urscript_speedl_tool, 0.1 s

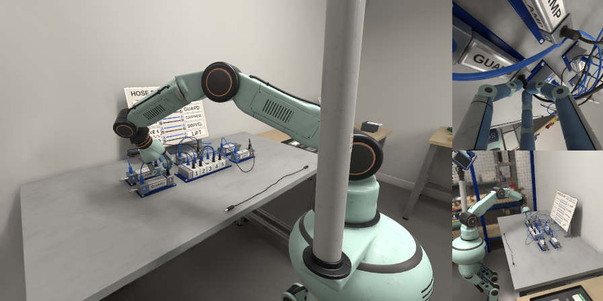R -231 391 811, 34 83 44, 46 -55 69, 5, tips 0 -18 146, 7 2 142, -6 2 143. Base. Camera 1321, 1 36 93, 100 -3 0

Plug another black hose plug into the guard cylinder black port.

speedl(in_tool([0.000, 0.004, -0.009, 0.00, 0.00, 0.00]), a=5)
rq_move(240)
set_thumb([0.000, 0.000, 0.000])
set_index([0.000, 0.000, 0.000])
set_middle([0.000, 0.000, 0.000])
set_base([0.000, 0.000, 0.00])
